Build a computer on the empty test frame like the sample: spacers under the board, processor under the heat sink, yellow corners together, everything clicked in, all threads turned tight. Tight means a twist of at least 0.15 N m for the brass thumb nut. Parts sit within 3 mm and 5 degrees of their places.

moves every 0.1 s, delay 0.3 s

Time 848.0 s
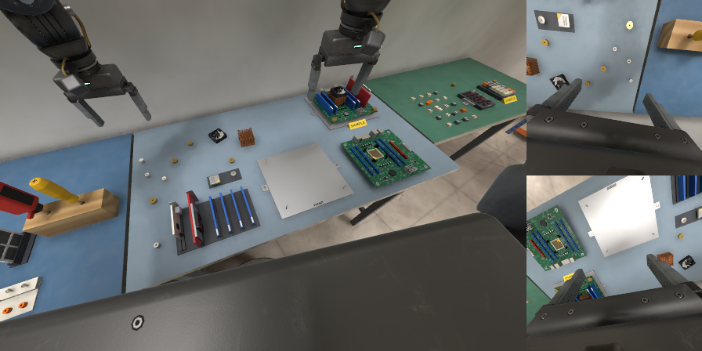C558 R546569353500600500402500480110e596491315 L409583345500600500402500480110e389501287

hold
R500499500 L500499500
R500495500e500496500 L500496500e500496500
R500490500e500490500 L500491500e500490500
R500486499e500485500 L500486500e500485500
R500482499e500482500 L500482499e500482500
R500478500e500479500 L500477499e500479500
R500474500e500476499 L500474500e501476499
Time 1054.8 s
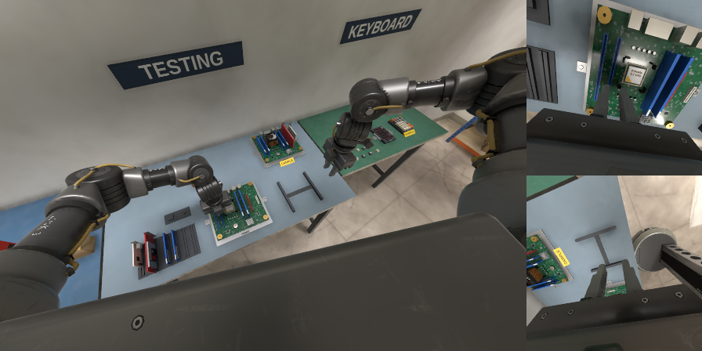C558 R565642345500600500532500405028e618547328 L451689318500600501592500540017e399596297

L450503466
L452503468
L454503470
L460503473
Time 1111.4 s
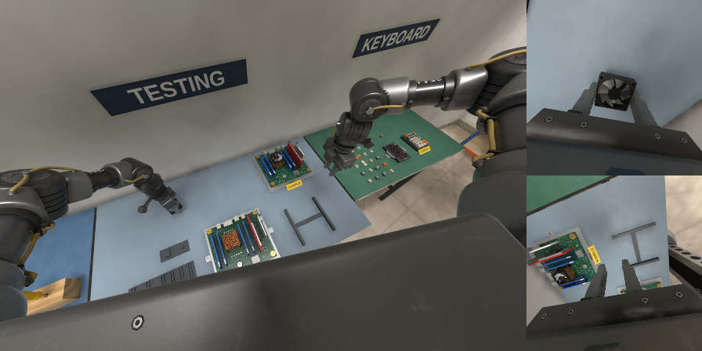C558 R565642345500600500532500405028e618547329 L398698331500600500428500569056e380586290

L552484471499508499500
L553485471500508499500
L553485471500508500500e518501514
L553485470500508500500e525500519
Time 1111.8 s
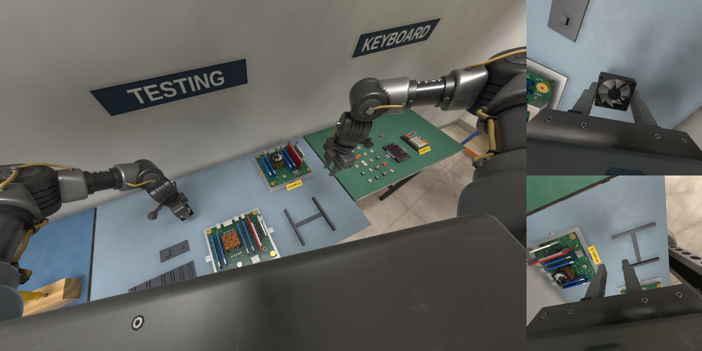C558 R565642345500600500532500405028e618547329 L417691320500600500435500576056e379583291

L552484471499508500500
L552487471499508500500
L551491472499508500500
L546496474500508500500
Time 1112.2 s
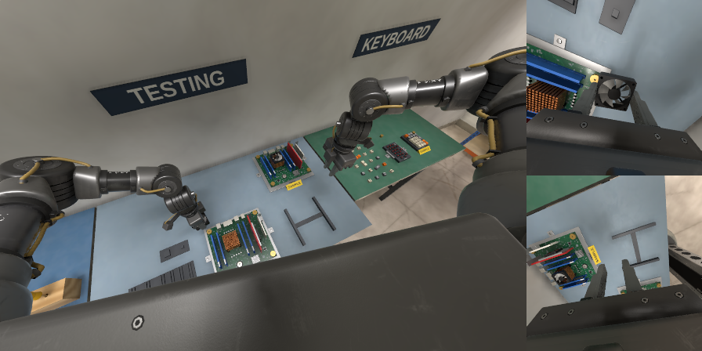C558 R565642345500600500532500405028e618547329 L441683307500600500446500584056e389583298

L541500477500507500500
L533503482500505500500
L526504486500504500500
L517506490
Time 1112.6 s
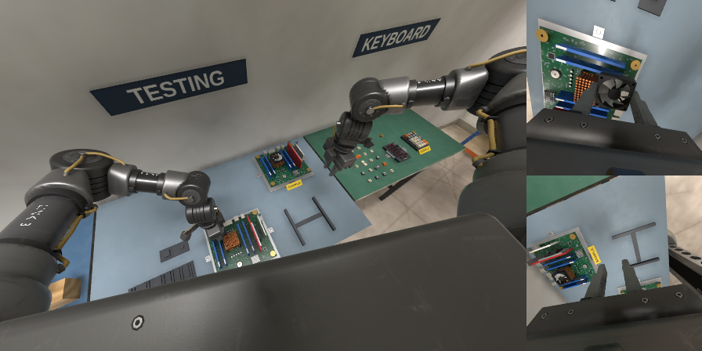C558 R565642345500600500532500405028e618547328 L459681297500600500454500589056e401586304

L510506493500501500500
L504504497
L501502499
hold
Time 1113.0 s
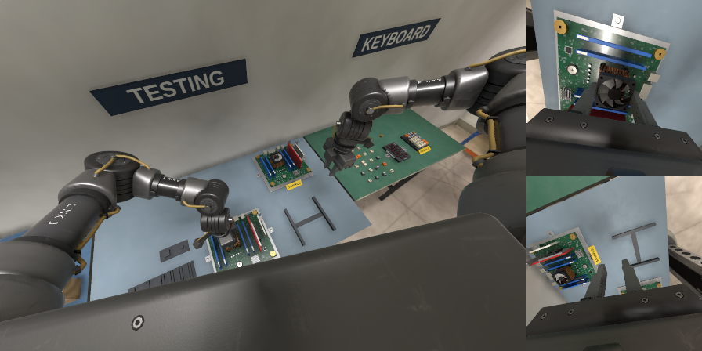C558 R565642345500600500532500405028e618547328 L468683292500600500458500591056e413591306

hold
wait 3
L499502500500501500500
L499504501
L500506501
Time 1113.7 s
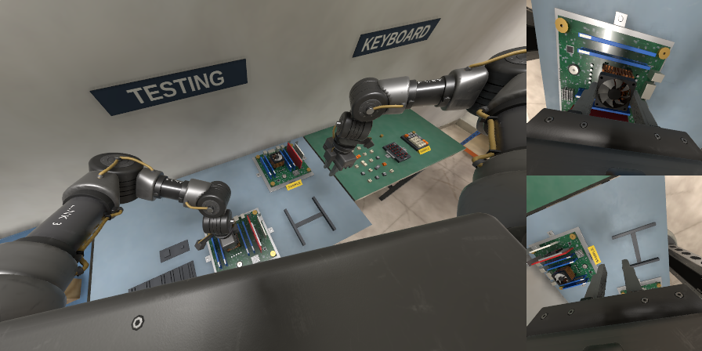C558 R565642345500600500532500405028e618547328 L469684291500600500459500591056e414592306

L500506500
L500505500
L500505500
L500505500
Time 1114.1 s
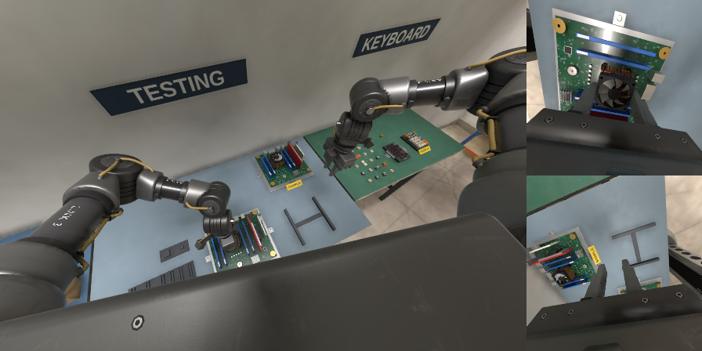C558 R565642345500600500532500405028e618547328 L469685292500600500459500591056e414593305

L500507500
L500509500e501503499
L500511500
hold
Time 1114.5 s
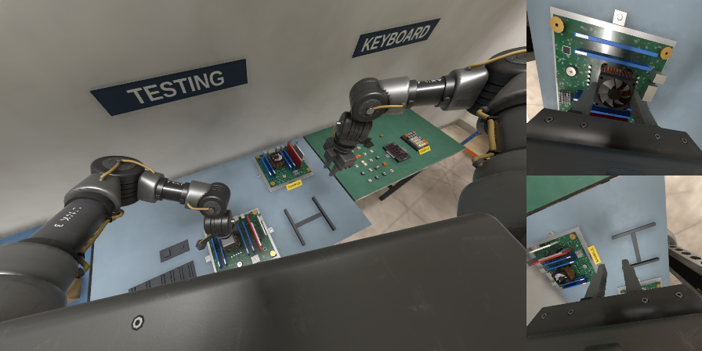C558 R565642345500600500532500405028e618547329 L469687292500600500459500591056e414594305

L499511500
hold
hold
L499506500
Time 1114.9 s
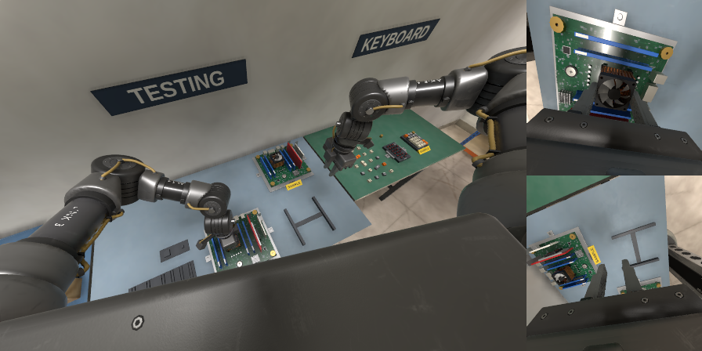C558 R565642345500600500532500405028e618547329 L469687292500600500459500591056e415594306

L499502500500500500510
L499501500
hold
L500499499500500500500
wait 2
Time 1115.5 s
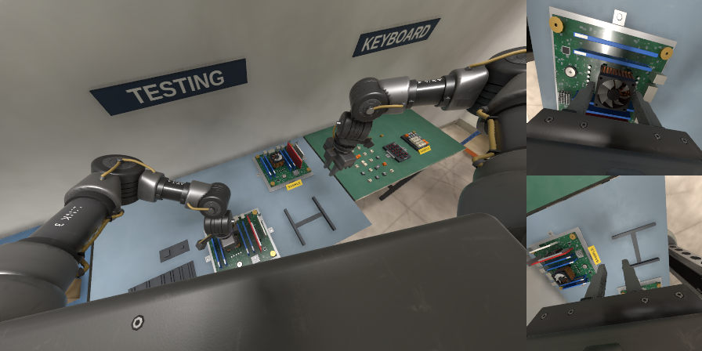C558 R565641345500600500532500405028e618547328 L469687291500600500459500591066e415594305

hold
hold
L500493501
L499484501
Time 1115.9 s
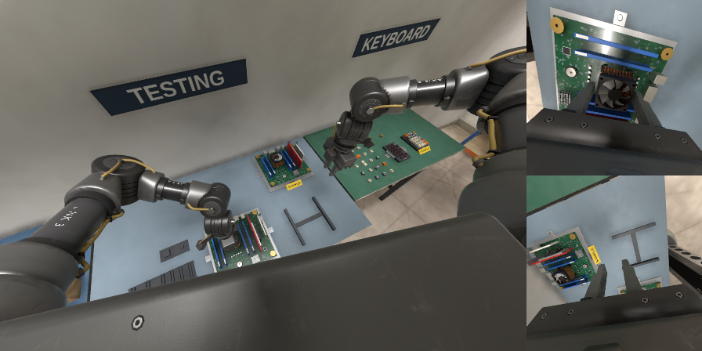C558 R565641345500600500532500405028e618547329 L469687292500600500459500591066e415594305

L495475502e496478509
L489471503e493467512
L479469505e483462510
L470470507e470465503
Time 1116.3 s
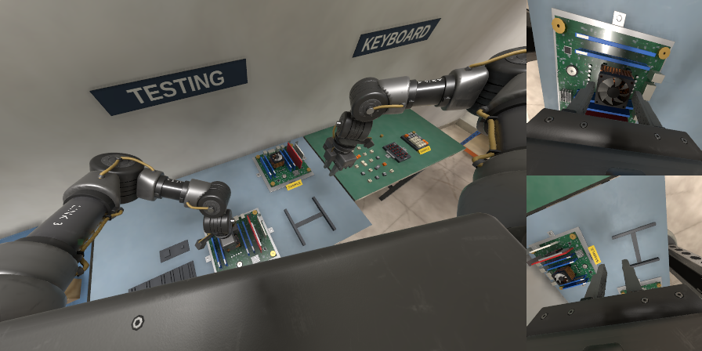C558 R565641345500600500532500405028e618547328 L469684292500600500459500591066e415592306

L460471510e457468494
L452471512e449467487
L450471512
L452471512
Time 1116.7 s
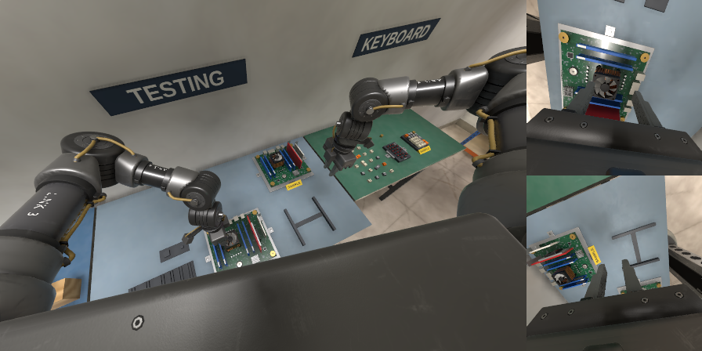C558 R565642345499600500532500405028e617547328 L459670294500600500459500591066e403575308

L460472511
L468474509
L478480505
L487487503
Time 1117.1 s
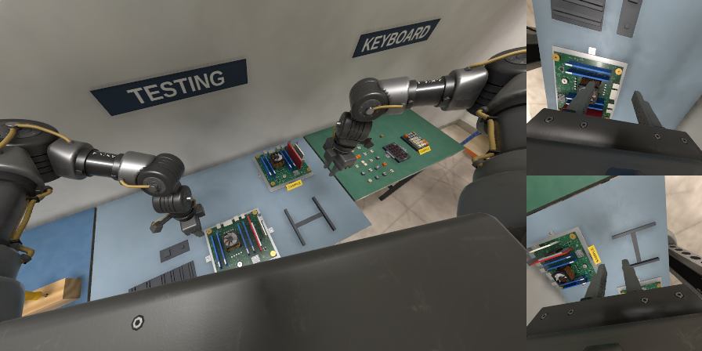C558 R565642345500600500532500405028e618547329 L442660299500600500459500591066e387565302

L494494502
hold
hold
hold
